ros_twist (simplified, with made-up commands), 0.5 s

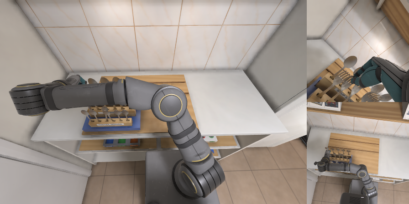R 354 429 231, 31 -1 -95, 95 -7 31, 0, tips 13 33 105, 14 45 106, 6 37 60. Base. Head -2 53. Camera 13 157 595, 60 -2 -80, -3 -100 0

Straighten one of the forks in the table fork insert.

twist: {linear: {x: -0.005, y: -0.017, z: 0.002}, angular: {x: 0.10, y: -0.10, z: 0.00}}
gripper: {position: 0.001}
thumb: {thumb_x: 0.000, thumb_y: 0.000, thumb_z: 0.000}
index: {index_x: 0.000, index_y: 0.000, index_z: 0.000}
middle: {middle_x: 0.000, middle_y: 0.000, middle_z: 0.000}
cmd_vel: {linear: {x: 0.000, y: 0.000}, angular: {z: 0.000}}
head: {pan: 0.00, tilt: 0.00}
